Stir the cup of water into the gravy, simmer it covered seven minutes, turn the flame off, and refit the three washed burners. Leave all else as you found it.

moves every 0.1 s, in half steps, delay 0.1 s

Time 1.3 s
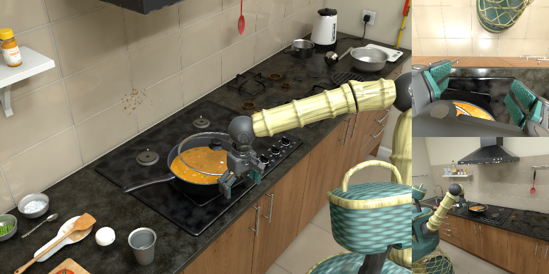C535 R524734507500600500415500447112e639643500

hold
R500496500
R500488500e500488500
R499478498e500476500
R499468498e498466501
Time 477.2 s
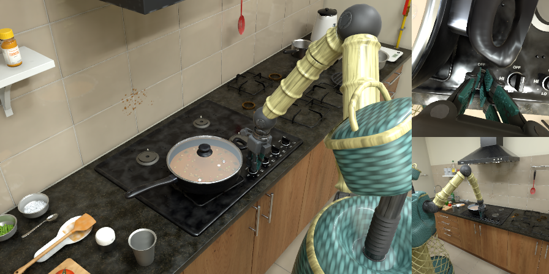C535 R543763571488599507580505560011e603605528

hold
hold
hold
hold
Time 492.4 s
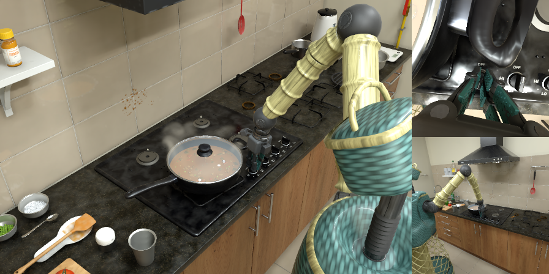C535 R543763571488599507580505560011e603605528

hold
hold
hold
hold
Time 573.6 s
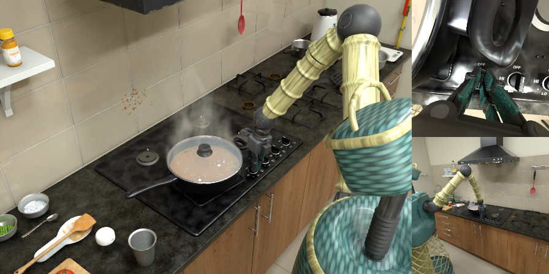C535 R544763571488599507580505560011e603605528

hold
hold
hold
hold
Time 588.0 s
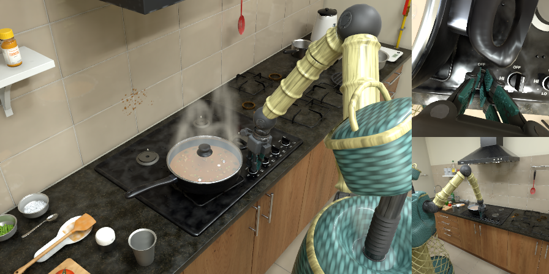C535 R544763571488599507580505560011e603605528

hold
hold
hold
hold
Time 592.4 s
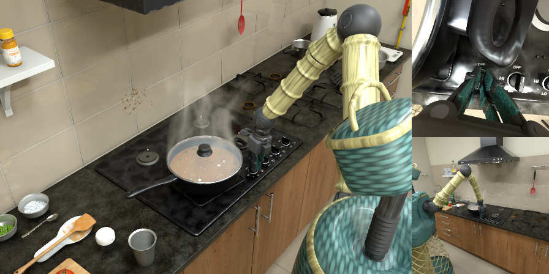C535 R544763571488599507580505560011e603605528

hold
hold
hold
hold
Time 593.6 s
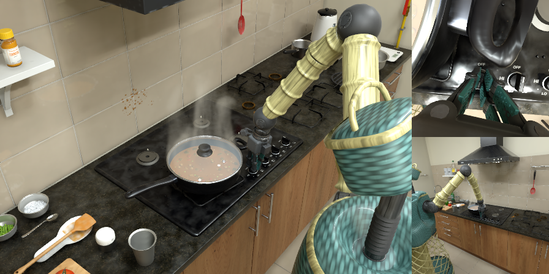C535 R544763571488599507580505560011e603605528

hold
hold
hold
hold
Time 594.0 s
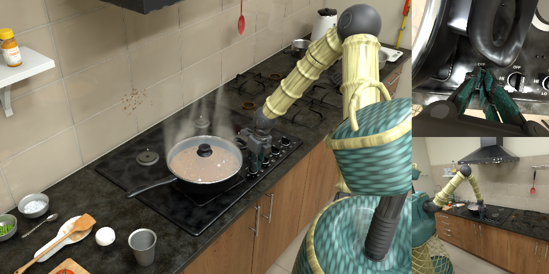C535 R544763571488599507580505560011e603605528

hold
hold
hold
hold
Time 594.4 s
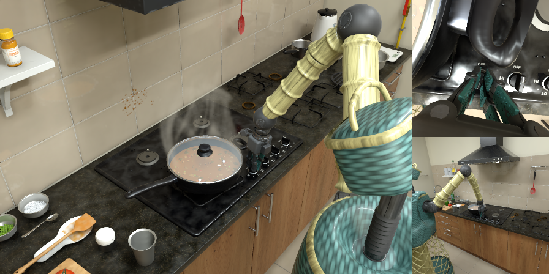C535 R544763571488599507580505560011e603605528

hold
hold
hold
hold
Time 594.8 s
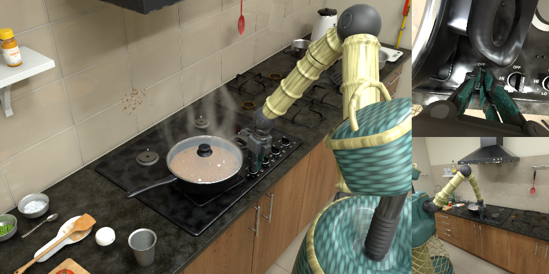C535 R544763571488599507580505560011e603605528

hold
hold
hold
hold
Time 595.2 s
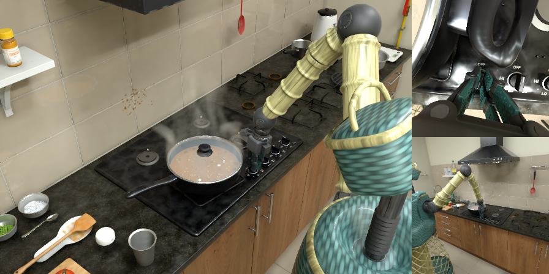C535 R544763571488599507580505560011e603605528

hold
hold
hold
hold
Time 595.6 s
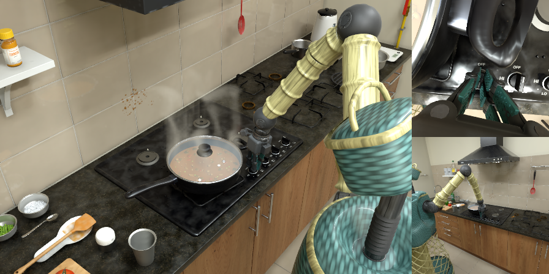C535 R544763571488599507580505560011e603605528

hold
hold
hold
hold
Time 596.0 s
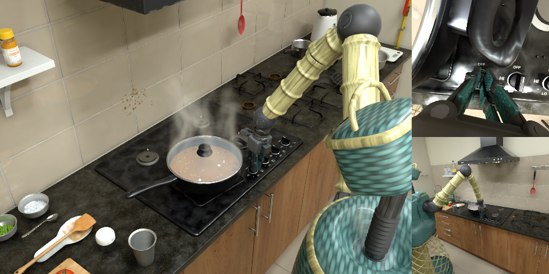C535 R544763571488599507580505560011e603605528

hold
hold
hold
hold
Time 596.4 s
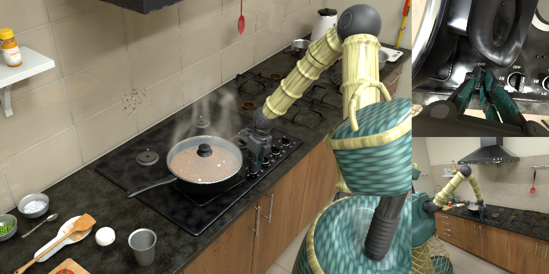C535 R544763571488599507580505560011e603605528

hold
hold
hold
hold
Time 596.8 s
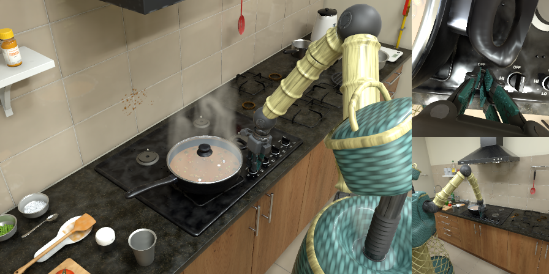C535 R544763571488599507580505560011e603605528

hold
hold
hold
hold
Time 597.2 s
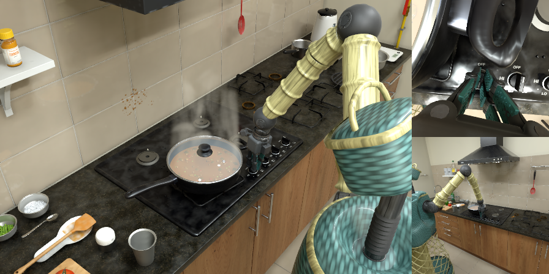C535 R544763571488599507580505560011e603605528

hold
hold
hold
hold
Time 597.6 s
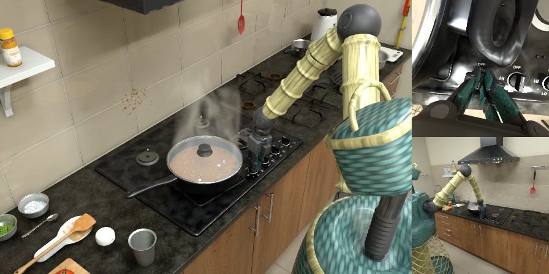C535 R544763571488599507580505560011e603605528

hold
hold
hold
hold
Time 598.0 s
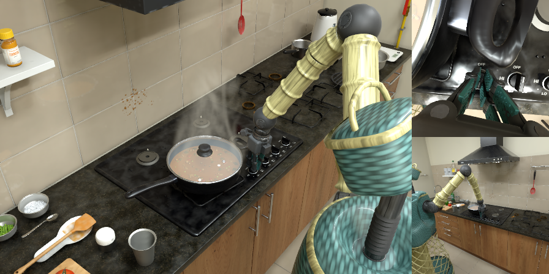C535 R544763571488599507580505560011e603605528

hold
hold
hold
hold
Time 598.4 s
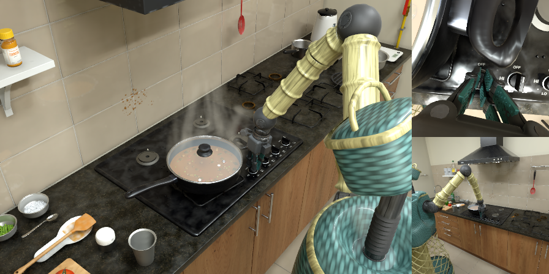C535 R544763571488599507580505560011e603605528

hold
hold
hold
hold
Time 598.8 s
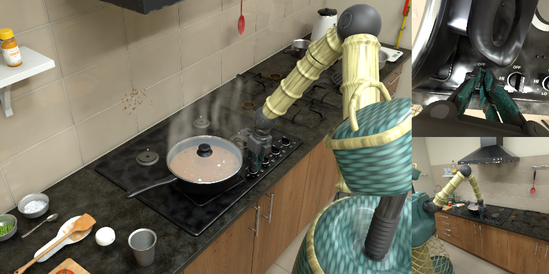C535 R544763571488599507580505560011e603605528

hold
hold
hold
hold
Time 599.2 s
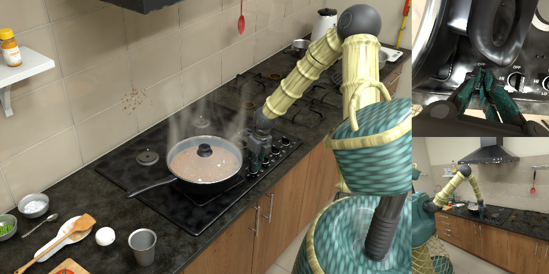C535 R544763571488599507580505560011e603605528

hold
hold
hold
hold
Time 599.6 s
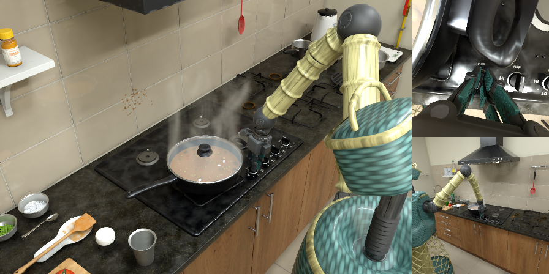C535 R544763571488599507580505560011e603605528

hold
hold
hold
hold
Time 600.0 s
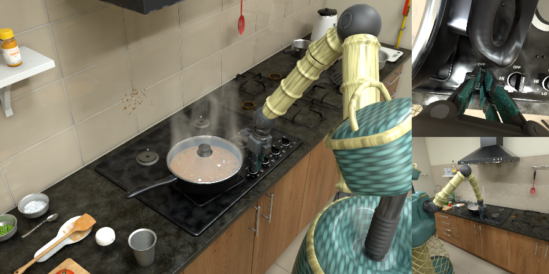C535 R544763571488599507580505560011e603605528

hold
hold
hold
hold
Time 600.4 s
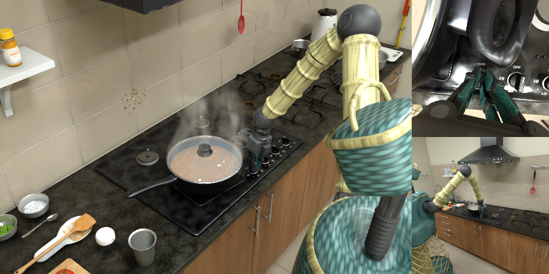C535 R544763571488599507580505560011e603605528

hold
hold
hold
hold
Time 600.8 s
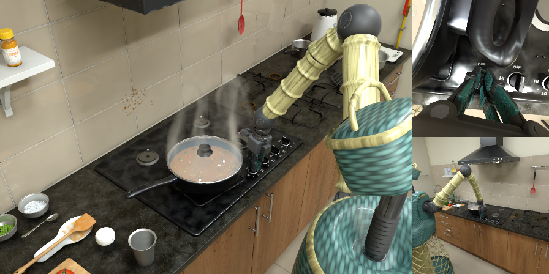C535 R544763571488599507580505560011e603605528

hold
hold
hold
hold
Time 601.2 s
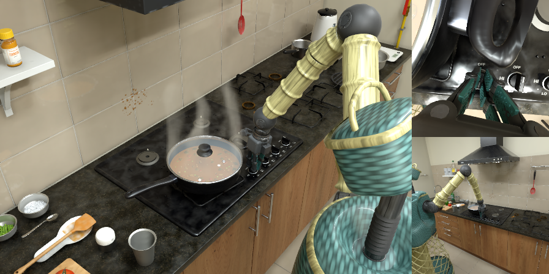C535 R544763571488599507580505560011e603605528

hold
hold
hold
hold
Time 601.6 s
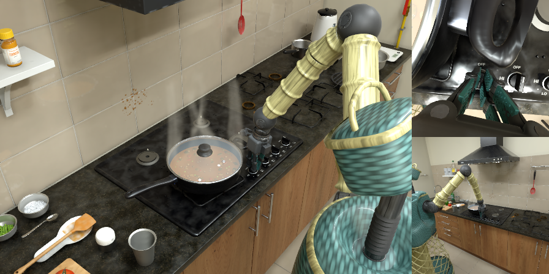C535 R544763571488599507580505560011e603605528

hold
hold
hold
hold
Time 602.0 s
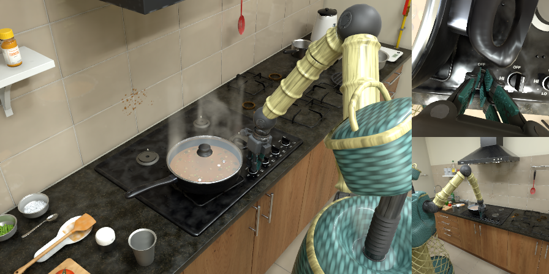C535 R544763571488599507580505560011e603605528

hold
hold
hold
hold
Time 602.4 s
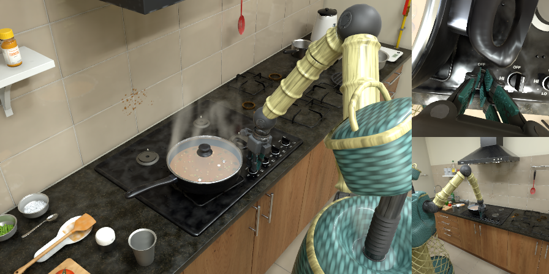C535 R544763571488599507580505560011e603605528

hold
hold
hold
hold
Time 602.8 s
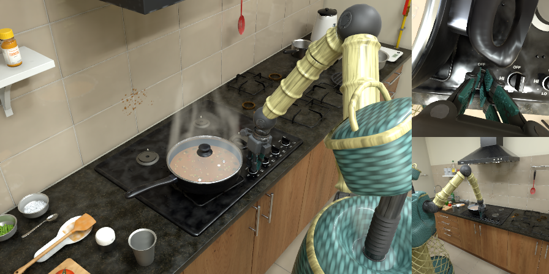C535 R544763571488599507580505560011e603605528

hold
hold
hold
hold
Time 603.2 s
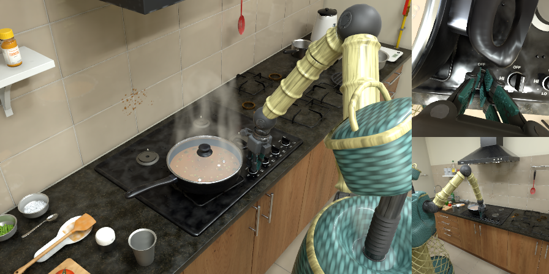C535 R544763571488599507580505560011e603605528

hold
hold
hold
hold
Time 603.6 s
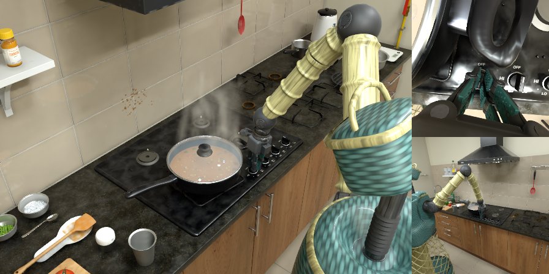C535 R544763571488599507580505560011e603605528

hold
hold
hold
hold
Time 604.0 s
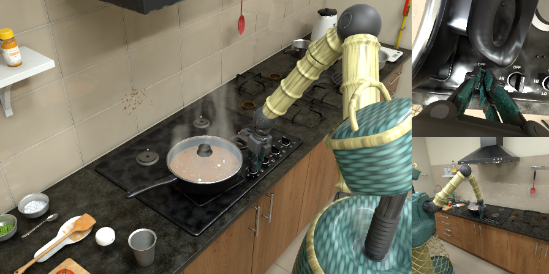C535 R544763571488599507580505560011e603605528

hold
hold
hold
hold
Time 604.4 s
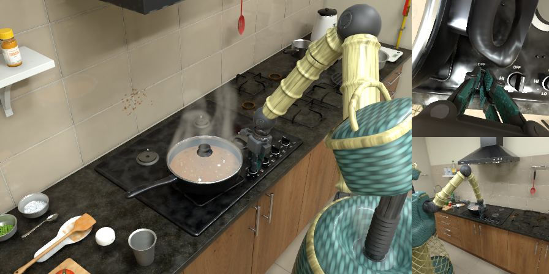C535 R544763571488599507580505560011e603605528

hold
hold
hold
hold
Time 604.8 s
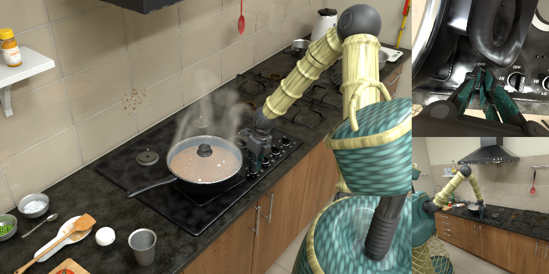C535 R544763571488599507580505560011e603605528

hold
hold
hold
hold
